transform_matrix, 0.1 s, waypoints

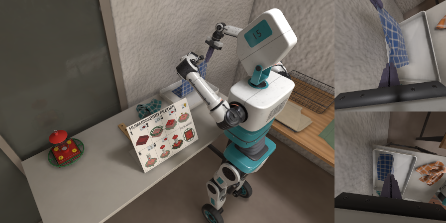R 620 -258 259, 9 29 -95, -100 2 -9, 2. L 619 -24 246, 51 -30 -80, -84 1 -54, 2. Base. Camera -314 923 1120, 56 -46 -69, -64 -77 0
right matrix: 0.006 -0.996 0.093 0.620 -0.958 0.021 0.286 -0.258 -0.286 -0.091 -0.954 0.259; gripper: 0.002
left matrix: -0.173 -0.840 0.515 0.619 -0.954 0.012 -0.300 -0.024 0.246 -0.543 -0.803 0.246; gripper: 0.002
base: 0.000 0.000 0.000

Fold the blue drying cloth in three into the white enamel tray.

right matrix: 0.008 -0.995 0.100 0.617 -0.956 0.021 0.293 -0.258 -0.294 -0.098 -0.951 0.259; gripper: 0.000
left matrix: -0.180 -0.830 0.528 0.617 -0.953 0.015 -0.302 -0.024 0.243 -0.557 -0.794 0.246; gripper: 0.000
